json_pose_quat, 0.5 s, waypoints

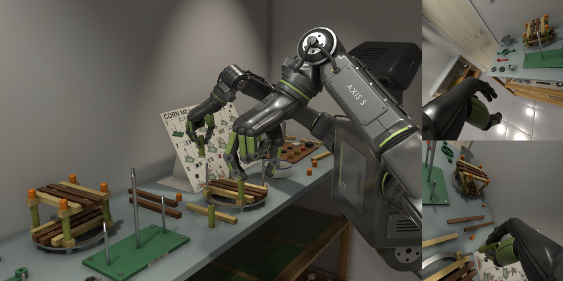R 464 -302 206, 0 -14 -99, 100 -4 0, 8, tips 15 33 124, 24 53 125, 6 59 126, -10 43 56, -22 42 51. L 385 288 308, -1 1 -100, -100 -10 1, 33, tips 15 -23 125, 24 -71 125, 6 -71 125, -10 -40 66, -22 -39 59. Base. Camera 493 958 545, -5 -96 -26, -100 5 -2
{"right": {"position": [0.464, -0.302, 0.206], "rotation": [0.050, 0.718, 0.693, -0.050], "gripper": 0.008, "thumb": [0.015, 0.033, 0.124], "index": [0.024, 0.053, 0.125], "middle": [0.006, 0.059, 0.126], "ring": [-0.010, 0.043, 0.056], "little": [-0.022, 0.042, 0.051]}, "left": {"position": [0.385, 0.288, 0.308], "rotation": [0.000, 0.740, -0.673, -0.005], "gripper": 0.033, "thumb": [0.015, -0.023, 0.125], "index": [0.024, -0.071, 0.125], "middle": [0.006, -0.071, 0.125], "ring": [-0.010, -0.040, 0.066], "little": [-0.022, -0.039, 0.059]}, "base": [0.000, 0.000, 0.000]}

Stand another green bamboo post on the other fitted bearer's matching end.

{"right": {"position": [0.447, -0.291, 0.196], "rotation": [0.045, 0.709, 0.702, -0.049], "gripper": 0.000, "thumb": [0.014, 0.043, 0.121], "index": [0.024, 0.051, 0.125], "middle": [0.006, 0.051, 0.123], "ring": [-0.010, 0.043, 0.057], "little": [-0.021, 0.041, 0.052]}, "left": {"position": [0.386, 0.288, 0.308], "rotation": [-0.001, 0.740, -0.673, -0.005], "gripper": 0.034, "thumb": [0.015, -0.022, 0.125], "little": [-0.021, -0.039, 0.059]}}
